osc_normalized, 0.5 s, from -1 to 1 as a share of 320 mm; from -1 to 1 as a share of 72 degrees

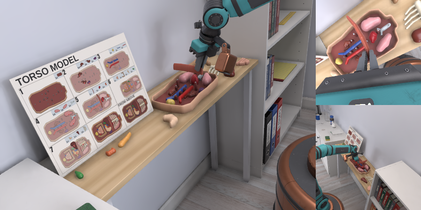R 601 -45 858, 33 -19 -92, -63 -77 -7, 9. Camera 411 1032 1292, 29 -83 -47, -96 -26 -13

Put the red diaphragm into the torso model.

[-0.005, -0.004, -0.085, -0.018, 0.007, 0.037, 0.86]
